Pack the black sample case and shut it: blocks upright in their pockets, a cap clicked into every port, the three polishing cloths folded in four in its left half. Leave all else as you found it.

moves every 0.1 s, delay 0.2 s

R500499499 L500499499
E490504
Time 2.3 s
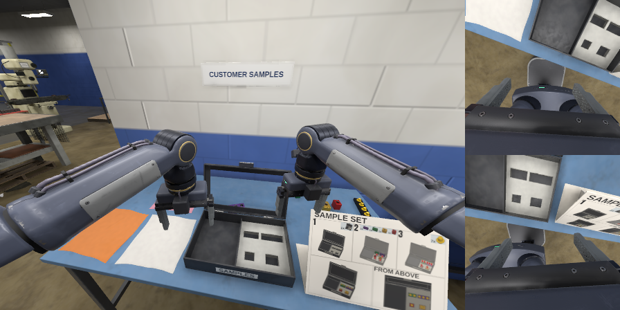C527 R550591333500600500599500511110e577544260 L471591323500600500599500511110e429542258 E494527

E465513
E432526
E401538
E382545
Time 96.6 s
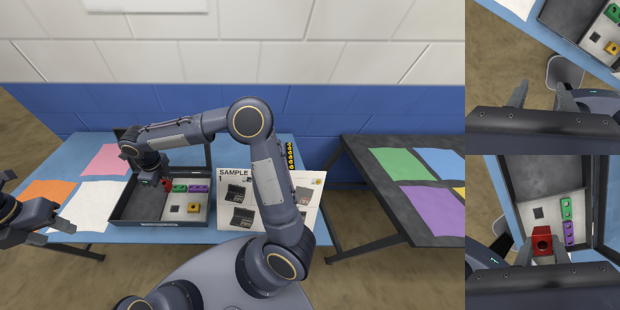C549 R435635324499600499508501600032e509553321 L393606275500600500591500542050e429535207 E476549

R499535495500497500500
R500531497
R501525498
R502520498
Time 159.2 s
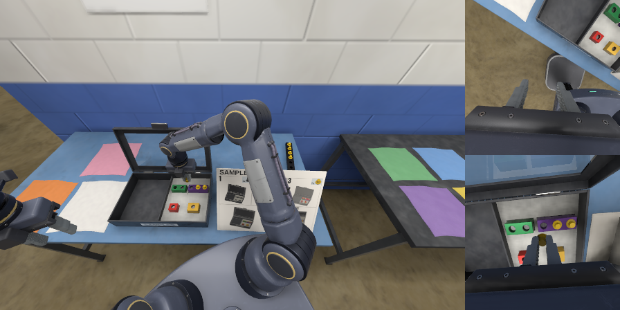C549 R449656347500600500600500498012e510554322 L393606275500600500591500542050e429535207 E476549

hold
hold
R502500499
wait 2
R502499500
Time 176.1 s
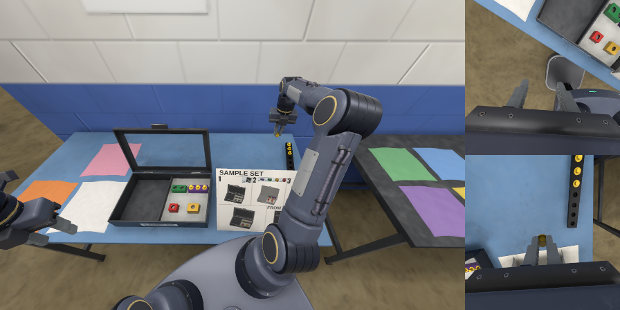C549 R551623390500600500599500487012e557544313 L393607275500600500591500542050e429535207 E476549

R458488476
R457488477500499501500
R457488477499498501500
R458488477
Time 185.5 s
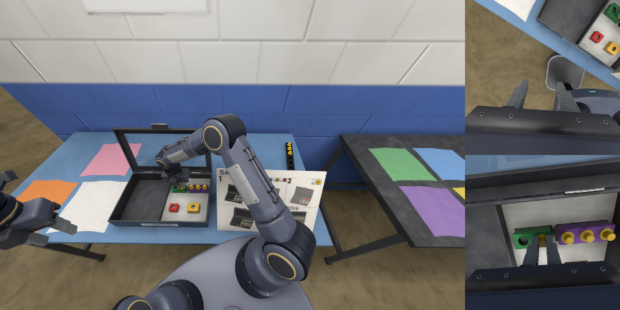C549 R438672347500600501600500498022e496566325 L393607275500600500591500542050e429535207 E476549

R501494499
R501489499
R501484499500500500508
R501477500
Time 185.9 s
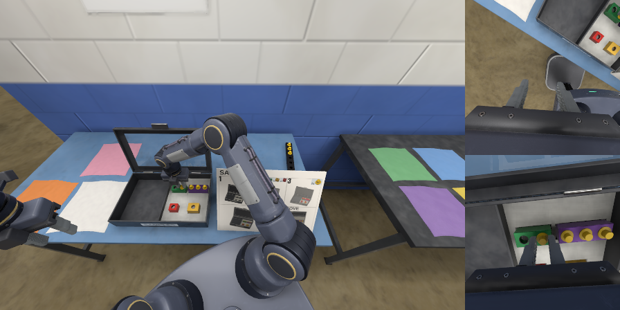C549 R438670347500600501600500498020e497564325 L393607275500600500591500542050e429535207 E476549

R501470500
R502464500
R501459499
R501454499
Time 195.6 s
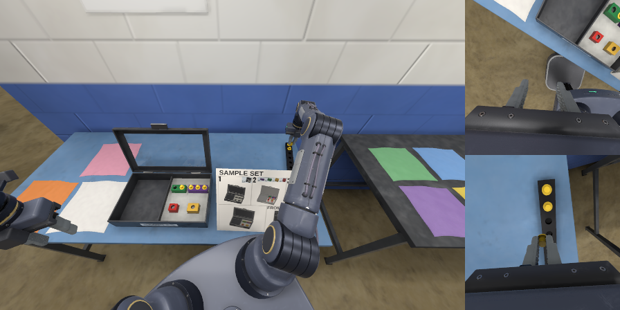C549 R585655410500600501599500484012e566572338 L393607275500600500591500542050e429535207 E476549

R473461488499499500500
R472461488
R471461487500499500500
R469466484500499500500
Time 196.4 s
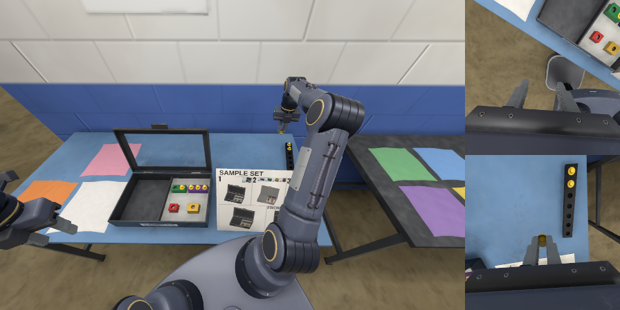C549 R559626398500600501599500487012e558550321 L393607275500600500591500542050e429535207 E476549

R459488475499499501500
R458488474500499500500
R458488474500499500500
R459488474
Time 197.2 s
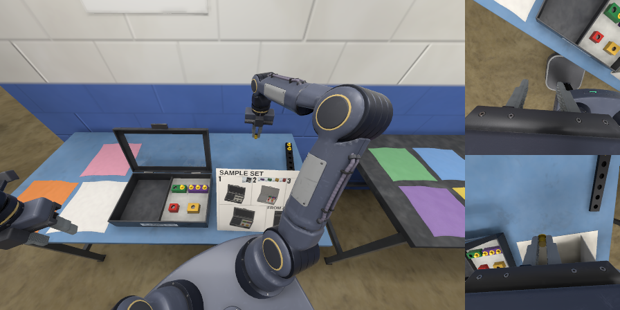C549 R523616377500600501599500490012e553539306 L393607275500600500591500542050e429535207 E476549

R459489475
R459490475500499501500
R458491475
R457494478500499500500
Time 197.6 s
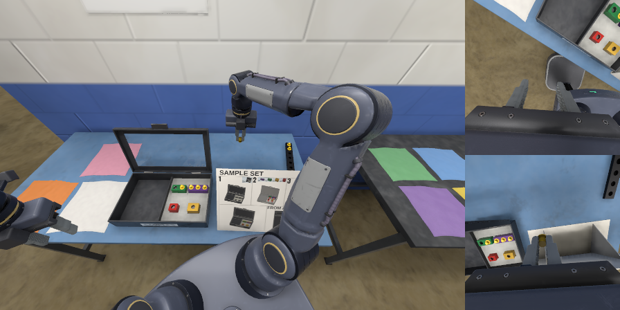C549 R505611367500600500600500491012e550538304 L393607275500600500591500542050e429535207 E476549

R456498482500498500500
R454503485
R454506487500499501500
R454508489500499501500
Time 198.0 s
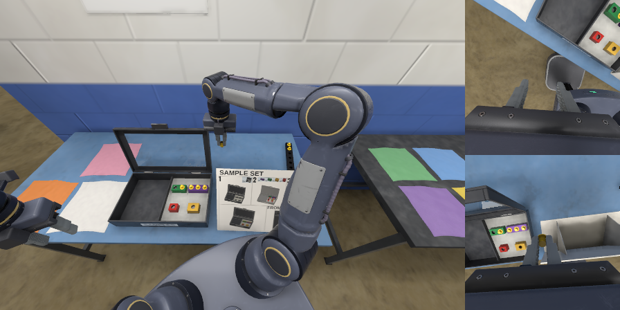C549 R485610359500600500600500493012e542538306 L393607276500600500591500542050e429535207 E476549

R454508490500499501500
R453509490500498500500e469511514
R453509490
R454510491500499501500
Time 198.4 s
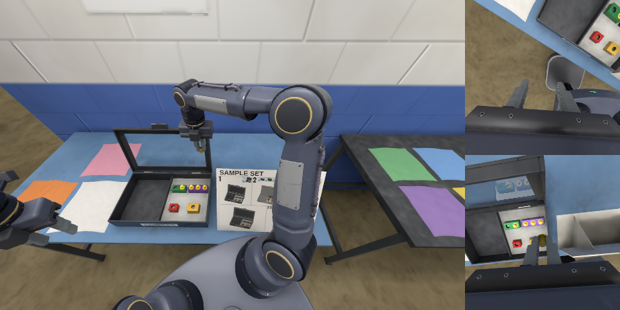C549 R465614355500600500600500495012e529541312 L393607275500600500591500542050e429535207 E476549

R453510490500499501500
R455510490501499501500
R456511490501498501500
R463514492
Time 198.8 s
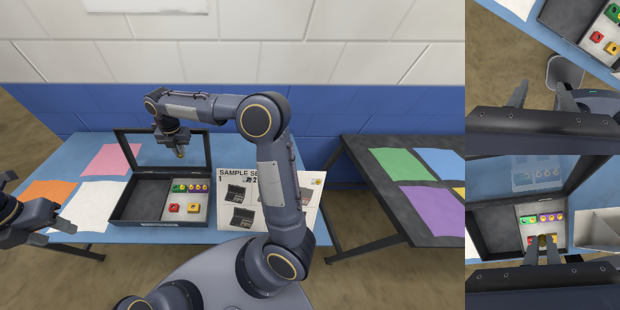C549 R444619351500600500600500496012e513547315 L393607275500600500591500542050e429535207 E476549

R470519493
R480526495
R488531497
R495535498
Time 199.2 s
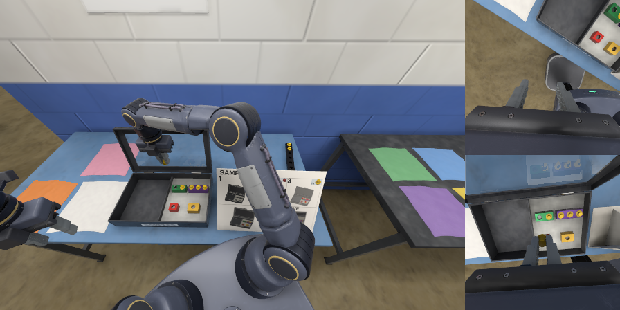C549 R431627348500600501600500498012e502554316 L393607275500600500591500542050e429535207 E476549

R500537499
R502538499
R502536499
R501532499500499500500
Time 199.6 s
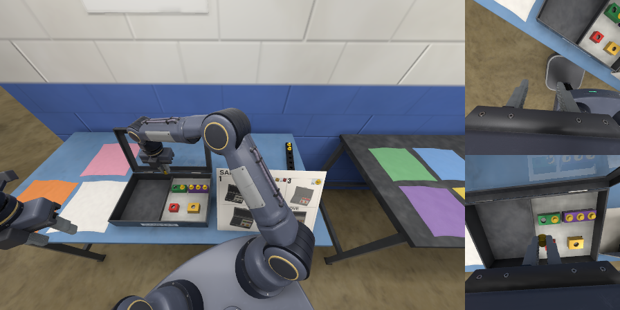C549 R429643347499600500600501498012e498558319 L393607275500600500591500542050e429535207 E476549

R501526499
R501519500500500500500
R502511500
R502505499e501503504
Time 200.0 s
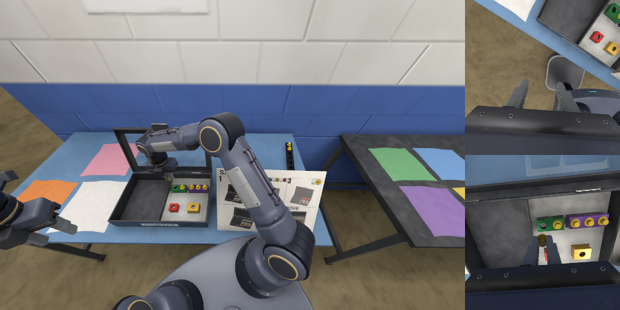C549 R429655347500600500600500498012e495563321 L393607275500600500591500542050e429535207 E476549

hold
hold
hold
hold
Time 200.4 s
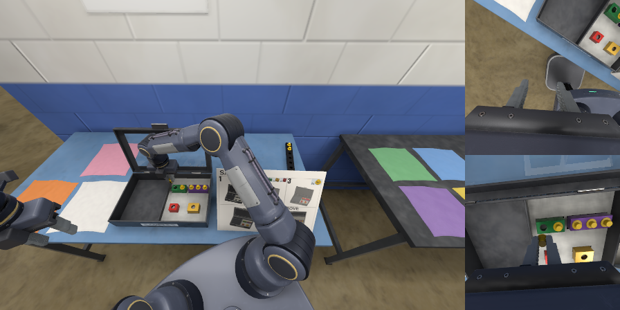C549 R429657347500600500600500498012e495563322 L393607275500600500591500542050e429535207 E476549

hold
R502499500
hold
hold
R502499500
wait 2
R501502499
R501505499
R502508500
R502511500
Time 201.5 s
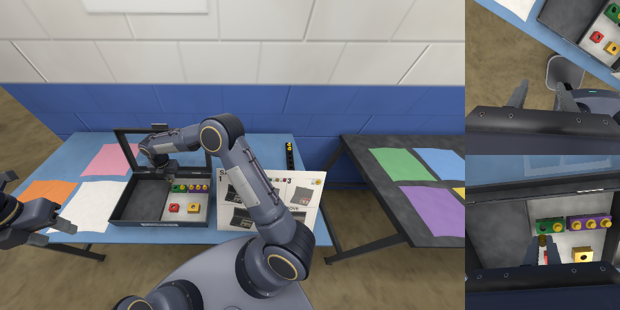C549 R429658347500600500600500498012e495564322 L393607275500600500591500542050e429535207 E476549

R502514500
R502515499
R502515499
R501513500
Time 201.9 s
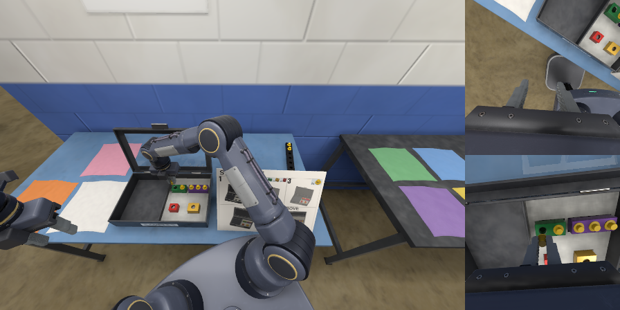C549 R430663348500600500600500498012e493566323 L393607275500600500591500542050e429535207 E476549

R502509500
R501505499
R501502499
hold
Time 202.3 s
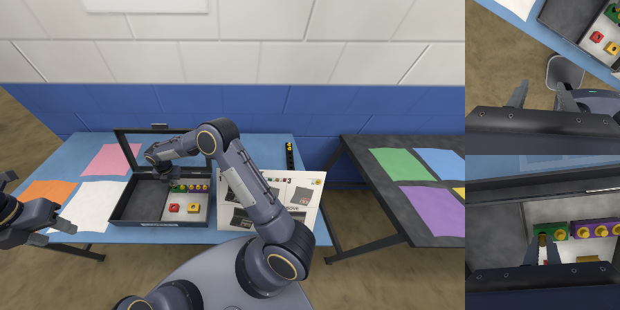C549 R430668348500600500600500498012e492568324 L393607275500600500591500542050e429535207 E476549

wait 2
R501500499
R501502499
R502503499
R502502500
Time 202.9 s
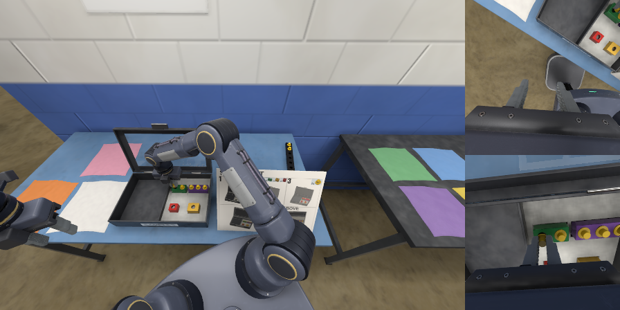C549 R430669347500600500600500498012e492568324 L393607275500600500591500542050e429535207 E476549

R501502500
R501503500
R501503499
R501503499
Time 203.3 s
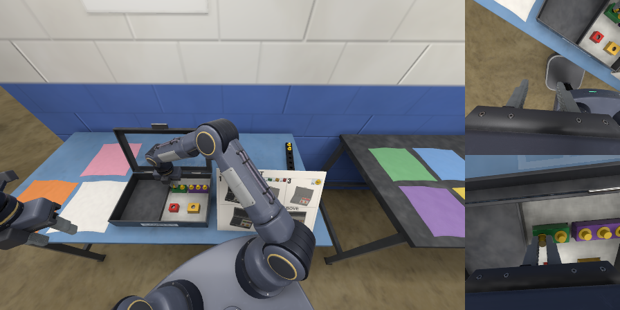C549 R430671347500600500600500498012e491569324 L393607275500600500591500542050e429535207 E476549

R501502500
R501502500
R501503500
R502503499
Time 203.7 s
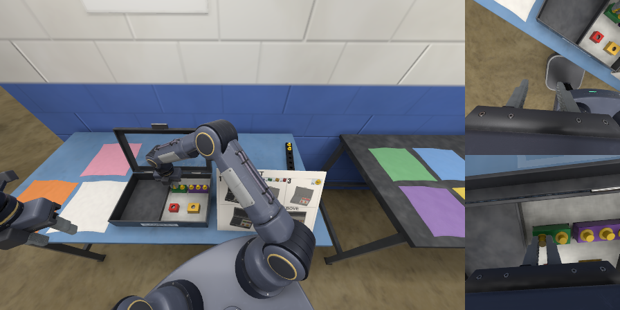C549 R430672347500600500600500498012e491570324 L393607275500600500591500542050e429535207 E476549

R502502499
R502504499
R502505499
R502507499
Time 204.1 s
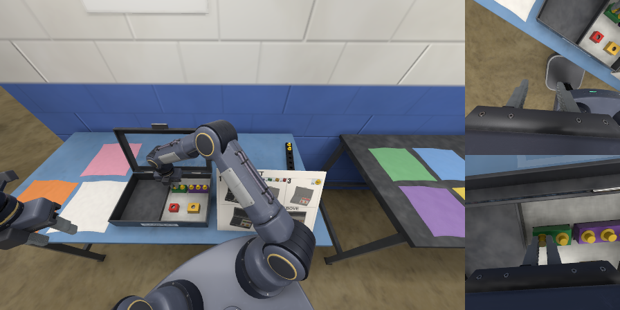C549 R429673348499600501600501498012e491570324 L393607275500600500591500542050e429535207 E476549

R502507500
R502509500
R502510500
R502511500
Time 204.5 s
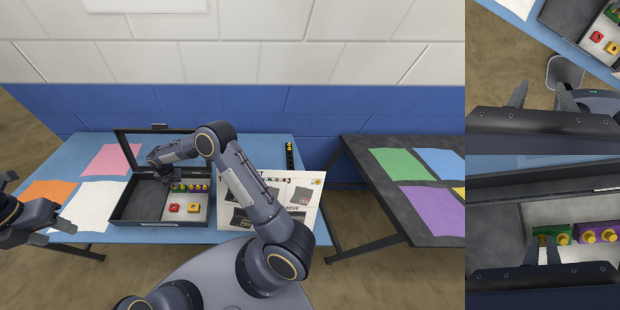C549 R429673348499600500600501498012e490571325 L393607276500600500591500542050e429535208 E476549

R502512500
R501500500
hold
L501499500
hold
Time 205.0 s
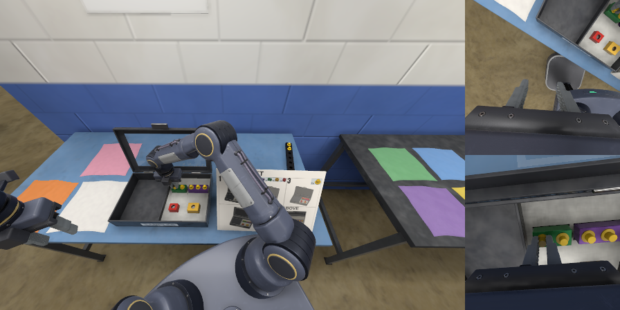C549 R429673348500600500600500498012e491570324 L393607276500600500591500542050e429535207 E476549

hold
hold
R502499500
R502498500
hold
R502497499
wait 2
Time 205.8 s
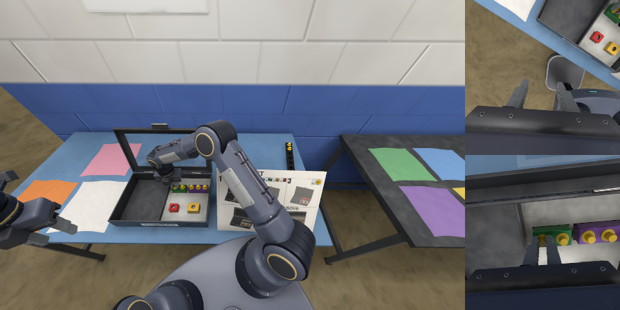C549 R430673347499600500600501498012e491570324 L393607275500600500591500542050e429535207 E476549

hold
R502499500500500500510
R502499500500500500508
hold
hold
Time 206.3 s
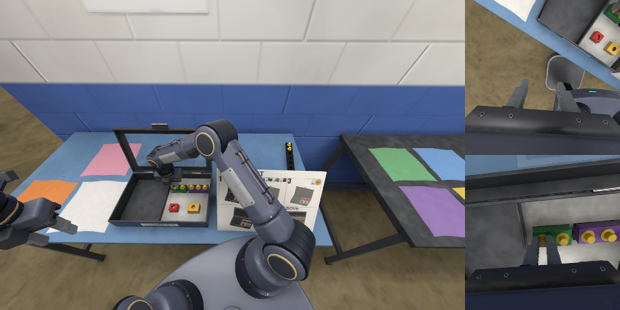C549 R430673347499600500600501498013e491570324 L393607275500600500591500542050e429535207 E476549

R501497499
R501493499
R501488499
R501484499500500500508
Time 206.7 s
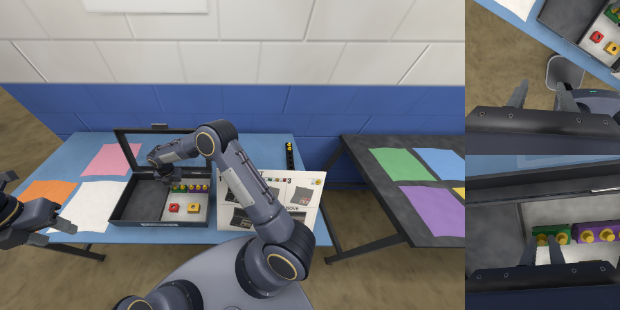C549 R430671347499600500600501498020e492569324 L393607275500600500591500542050e429535207 E476549

R501477500
R501470500
R501463499
R501458499
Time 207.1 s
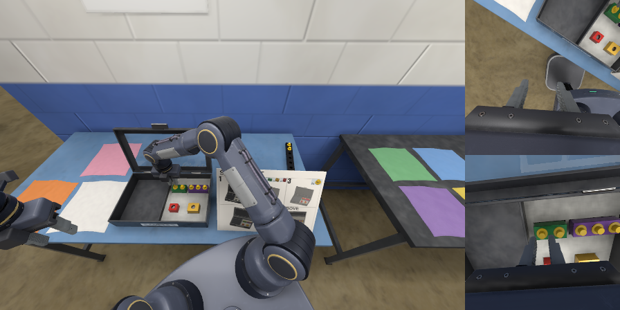C549 R430662348499600500600501498020e494565322 L393607275500600500591500542050e429535207 E476549

R501454500
R501450501
R503451501
R505453501
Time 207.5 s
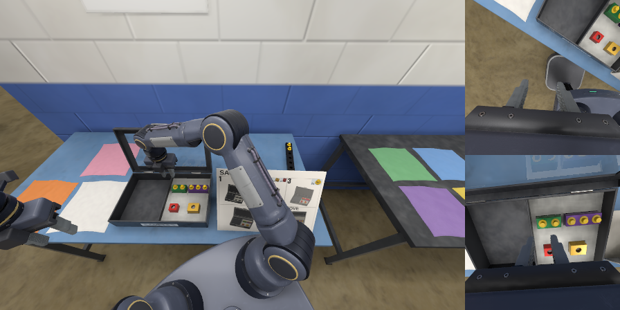C549 R430642348499600500600501498028e499558319 L393607275500600500591500542050e429535207 E476549

R511459502
R520464504501501500500
R530473506
R539480508501501499500
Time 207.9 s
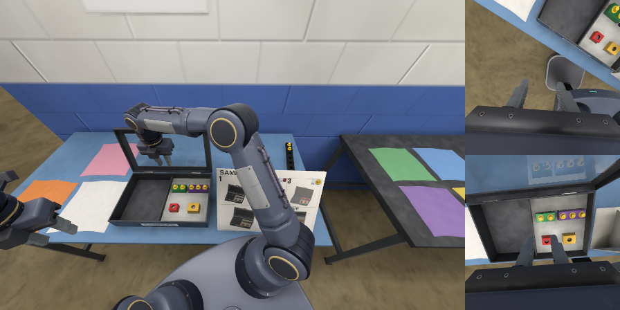C549 R436623349499600501600501498028e505551315 L393607275500600500591500542050e429535207 E476549

R545486509501501499500
R548488509502501500500e539484496
R550489509502502500500
R550489508
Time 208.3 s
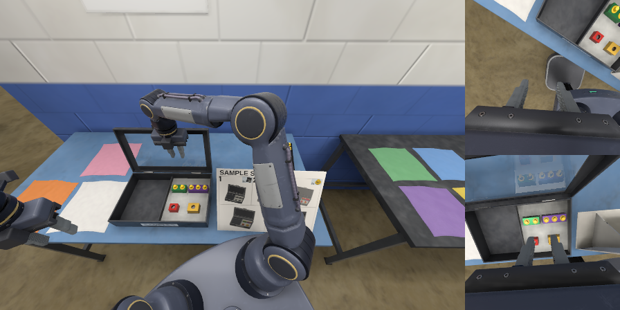C549 R452617353499600503600501496028e520544313 L393607275500600500591500542050e429535207 E476549

R550489509501501499500
R548490509502501499500
R548490508502501499500
R549490509501501499500
